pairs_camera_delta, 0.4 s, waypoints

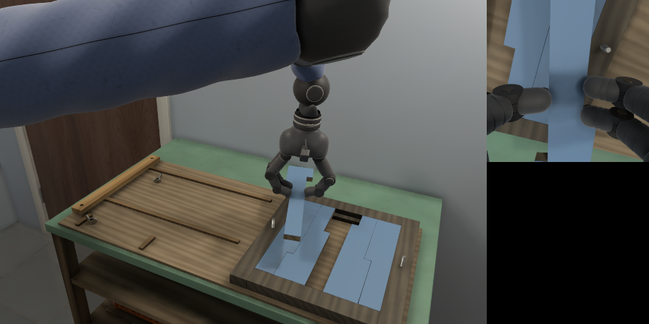R 130 76 994, -5 88 48, -98 -13 14, 27, tips 0 -27 159, 15 23 160, -15 23 160. Base. Camera 648, 1 -88 -47

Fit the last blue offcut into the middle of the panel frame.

position x=+88 y=+51 z=-65 rotation rx=-0.9 ry=+14.2 rz=+5.5 grip=-15 thumb thumb_x=+0 thumb_y=+8 thumb_z=-4 index index_x=+0 index_y=-7 index_z=-3 middle middle_x=+0 middle_y=-7 middle_z=-3 | base forward=+0 left=+0 turn_left=+0.0
